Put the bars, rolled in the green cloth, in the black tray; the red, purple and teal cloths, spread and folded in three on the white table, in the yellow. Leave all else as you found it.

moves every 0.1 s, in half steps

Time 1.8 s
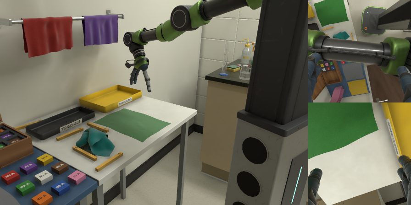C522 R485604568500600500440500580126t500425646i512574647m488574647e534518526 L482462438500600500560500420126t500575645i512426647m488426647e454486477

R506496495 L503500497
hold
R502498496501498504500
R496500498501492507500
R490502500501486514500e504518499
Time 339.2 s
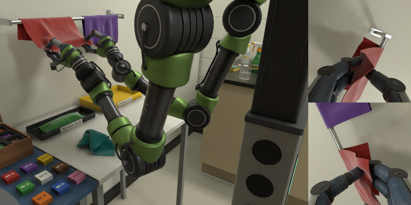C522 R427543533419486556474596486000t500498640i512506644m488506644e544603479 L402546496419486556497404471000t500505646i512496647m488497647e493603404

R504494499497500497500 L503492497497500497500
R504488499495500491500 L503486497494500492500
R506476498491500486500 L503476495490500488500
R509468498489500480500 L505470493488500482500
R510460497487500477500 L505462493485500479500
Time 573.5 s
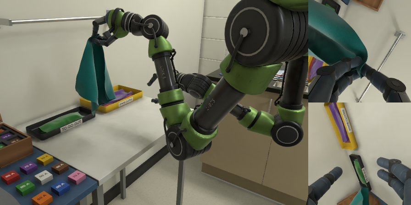C522 R500596519431557545533580450059t500461646i512538647m488538647e621607456 L450533480427545551445416495000t500506646i512496646m488499647e526593410

R499496496491500505500 L498500504525488490500
R499496496491500505500 L498500504527486488500
R499498496491500508500 L498500504528486487500
R499498496491500508500 L498502504530484486500
R499496496491500508500 L497502503531484485500
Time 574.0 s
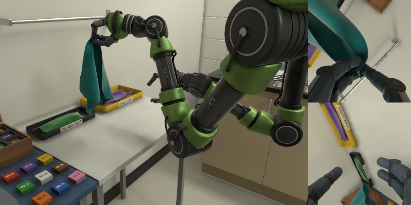C522 R500595519429557541530577444059t500461646i512538647m488538647e620607456 L449533481425541553440425473000t500505645i512496646m488499647e526593412

R499496496489500506500 L495502504531484485500
R499496496488500507500 L497500505534484485500
R498498494488500507500 L497502505534484485500
R498498494486500509500 L497502505536484484500
R498496494486500509500 L497502505536484481500
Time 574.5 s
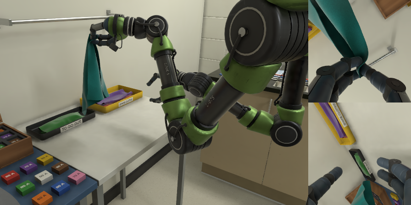C522 R499595518426557536526574437059t500461646i512538647m488538647e620607456 L448534483423536553437442448000t500505645i512496646m488499647e527591415

R499496496486502509500 L497502505536486481500
R498496494488502510500 L497502505537486482500
R498496494486500511500 L497502505537486482500
R498498494485500510500 L497502505539484481500
R498496494485500510500 L497500505539486481500
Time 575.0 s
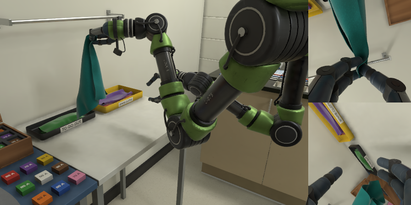C522 R498594517422555530520568430059t500461646i512538647m488538647e620607456 L446534485422531554437469428000t500505645i512496646m488499647e526589418

R498496494485500510500 L497502505538486480500
R498496494485500510500 L497502505538488480500
R498496494485500510500 L497502505538488480500
R498496494485500510500 L497502505536488481500
R496496493483500511500 L498502504536488481500
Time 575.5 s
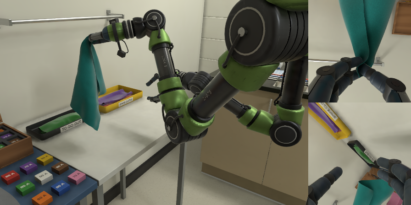C522 R497594516418552524515561422059t500461646i512538647m488538647e620607456 L445535486421527555443500418000t500505645i512496646m488499647e524586421

R498498494483500511500 L498500504534490482500
R498498494483500511500 L497500503534490482500
R498498494483500511500 L497500503533492483500
R496496493485500510500 L497500503530492483500
R498496494491500508500 L498500501520494489500
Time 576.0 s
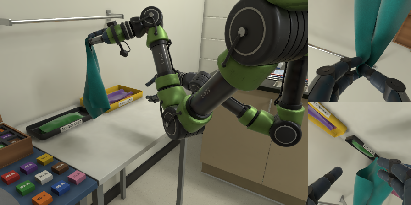C522 R496594515414547518511551415059t500461646i512538647m488538647e620607456 L444535488420523556451528418000t500505645i512496646m488500647e523584423

hold
hold
hold
hold
hold
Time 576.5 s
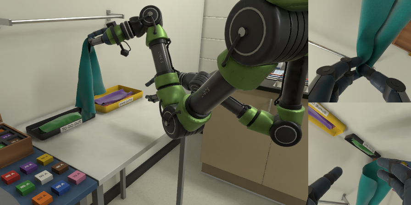C522 R496593515413546517510550414059t500461646i512538647m488538647e620607456 L444536488420523556453533418000t500505645i512496646m488500647e522584423

R500500497 L502498496
hold
hold
hold
R500498497
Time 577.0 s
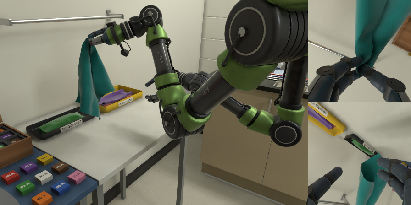C522 R496593515413546517510550414059t500461646i512538647m488538647e620607456 L444536488420523556453533418000t500505645i512496646m488500647e523584423

hold
hold
L500498497503500500500
hold
hold
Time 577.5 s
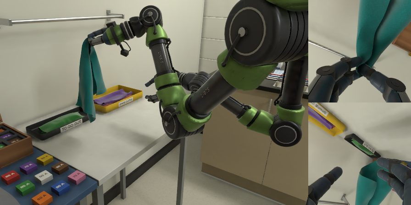C522 R496593515413546517510550414059t500461646i512538647m488538647e620607456 L444536488420523556453533419000t500505645i512496646m488500647e523584423

hold
hold
hold
hold
hold
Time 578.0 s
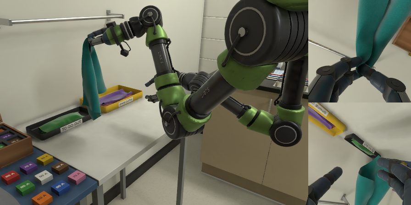C522 R496593515413546517510550414059t500461646i512538647m488538647e620607456 L444536488420522556453534419000t500505645i512496646m488500647e522584423

hold
hold
hold
hold
hold
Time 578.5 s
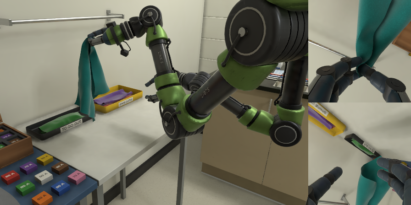C522 R496593515413546517510550414059t500461646i512538647m488538647e620607456 L444536488420522556453534419000t500505645i512496646m488500647e522584423

hold
hold
hold
hold
hold
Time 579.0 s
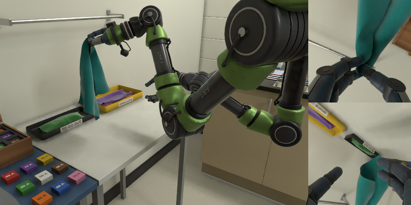C522 R496593515413546517510550414059t500461646i512538647m488538647e620607456 L444536488420522556453534419000t500505645i512496646m488500647e522584423

hold
hold
hold
hold
hold
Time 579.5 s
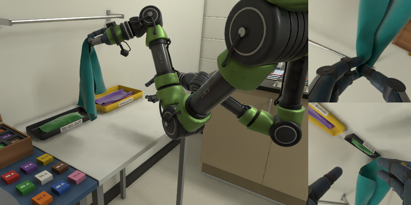C522 R496593515413546517510550414059t500461646i512538647m488538647e620607456 L444536488420522556453534419000t500505645i512496646m488500647e522584423

hold
hold
hold
hold
hold
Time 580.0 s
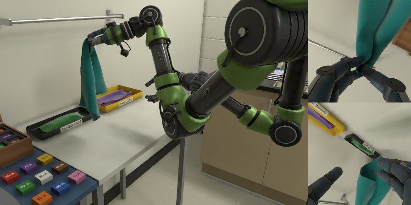C522 R496593515413546517510550414059t500461646i512538647m488538647e620607456 L444536488420522556453534419000t500505645i512496646m488500647e522584423

hold
hold
hold
hold
hold
